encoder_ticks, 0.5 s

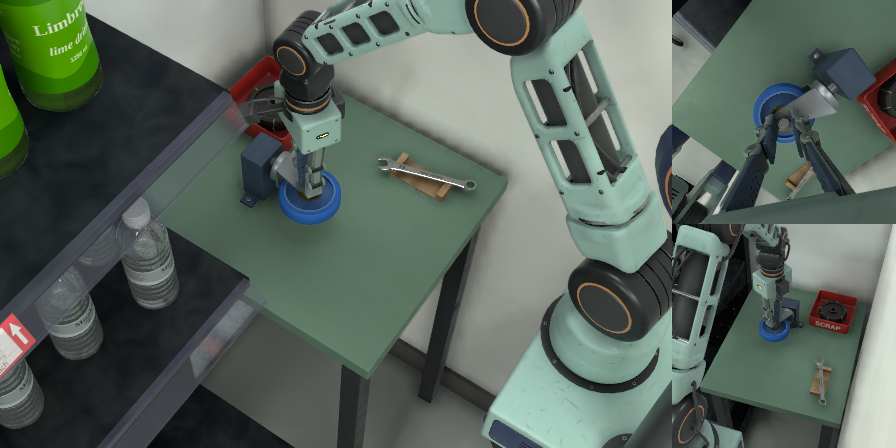R joints 11 32 7 104 -6 44 -60, 513 -42 123, 0 -1 -100, 87 -49 0, 21. Torso joints 418. Camera 5 673 1287, 30 -47 -83, -83 -56 2
2169,2410,2133,3236,1978,2553,1362,21,418

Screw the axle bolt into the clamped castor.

2168,2411,2132,3236,1978,2553,1362,9,418
